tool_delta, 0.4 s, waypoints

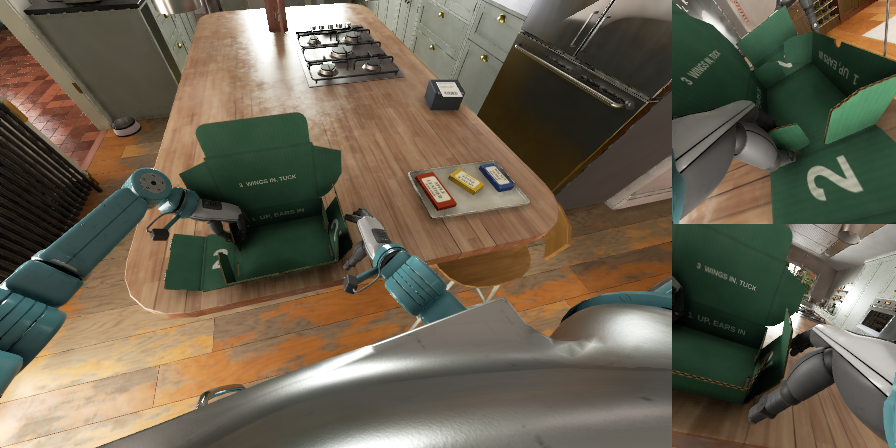R 33 485 291, -39 87 29, 3 -31 95, 96, tips 21 -10 124, 22 108 123, 4 107 125. L -256 538 332, 8 99 -15, -91 1 -43, 0, tips 13 -39 124, 20 -52 125, 4 -53 123. Base. Head -18 55. Camera 1475, 0 82 58, 100 0 0

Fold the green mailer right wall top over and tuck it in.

R517500506491492516500t494498499i500495502m500499500 L504501521497505499501t503491498i500504499m500500502 B500500500
